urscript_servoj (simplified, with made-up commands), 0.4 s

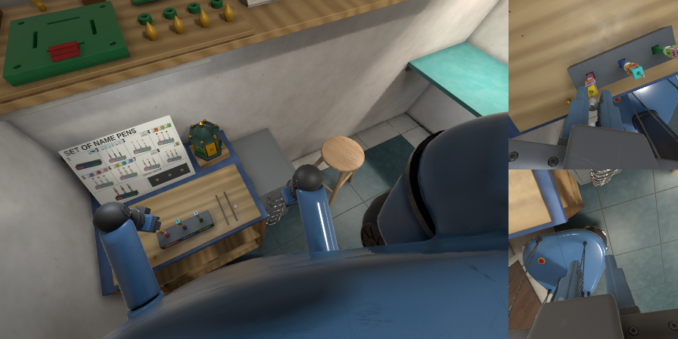R joints 9 -21 134 1 -108 -9, 312 -250 198, 10 0 -100, 0 -100 0, 28. L joints 6 -8 122 6 -105 -31, 404 226 190, 16 -8 -98, -46 -89 0, 14. Torso joints 768. Base. Camera 92 -24 927, 47 -18 -87, -35 -94 0
right: servoj([0.1615, -0.3626, 2.3389, 0.0169, -1.8793, -0.1533])
right: rq_move(180)
left: servoj([0.0998, -0.1462, 2.1250, 0.1036, -1.8264, -0.5479])
left: rq_move(216)
set_torso([0.768])
set_base([0.000, 0.000, 0.0000])

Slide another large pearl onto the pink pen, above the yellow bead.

left: servoj([0.1019, -0.1531, 2.0898, 0.1015, -1.7849, -0.5545])
left: rq_move(223)
set_base([0.000, 0.000, 0.0003])
